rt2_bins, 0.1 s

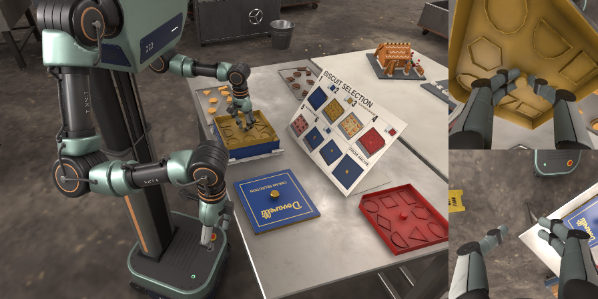R 402 -340 185, 0 0 -100, 0 100 0, 50, tips 0 -34 145, 12 33 146, -12 33 146. L 281 241 73, 7 1 -100, -92 38 -6, 12, tips 0 15 145, 12 -13 146, -12 -15 147. Base. Camera 597 -725 822, -29 70 -65, 93 36 -4

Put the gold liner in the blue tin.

0 128 128 128 128 128 128 155 128 128 128 128 128 128 128 128 128 128 128 124 128 130 128 255 128 128 128 128 128 128 128 128 128 128 128 128
